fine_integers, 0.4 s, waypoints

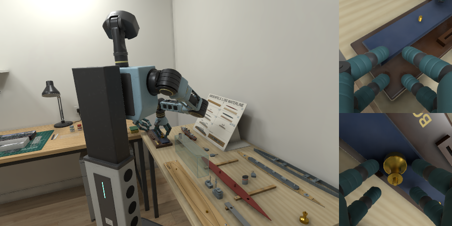R 392 18 43, 12 2 -99, -12 99 0, 35, tips 19 -26 131, 19 26 131, -19 25 131, -19 -26 131. L 470 201 45, 12 -81 -57, -99 -15 0, 13, tips 19 15 131, 19 -15 131, -19 -15 131, -19 15 131. Base. Camera -670 -658 537, 83 48 -27, 49 -87 -6
39189,1804,4337,-1825,30119,143,3509,1868,-2564,13121,1857,2565,13110,-1857,2499,13068,-1857,-2583,13141,46991,20053,4528,17788,-15306,9350,1332,1857,1465,13128,1857,-1487,13114,-1857,-1484,13083,-1857,1504,13059,0,0,0

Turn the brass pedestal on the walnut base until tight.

38068,3248,4166,-17746,24675,1099,2860,1868,-2064,13121,1857,2065,13110,-1857,2100,13168,-1857,-1982,13141,47049,20091,4133,17823,-15312,9292,1350,1857,1465,13173,1857,-1462,13129,-1857,-2742,13342,-1857,1984,13281,-2,3,0
